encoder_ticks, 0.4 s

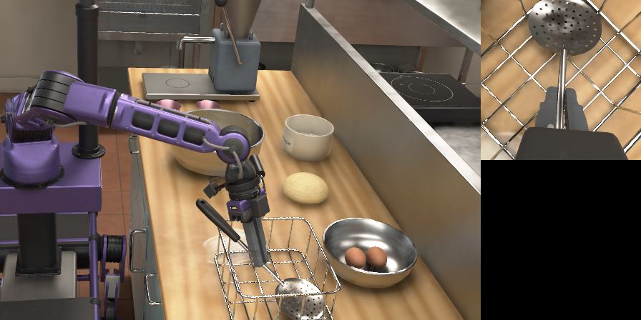R joints -10 56 66 75 -66 60 39, 517 475 67, 31 26 -91, 65 -76 1, 8. Torso joints 62. Camera 1571 133 893, -85 22 -48, 20 97 10
1936,2687,2801,2902,1298,2733,2488,8,62

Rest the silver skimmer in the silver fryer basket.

1936,2687,2801,2902,1298,2733,2489,27,62
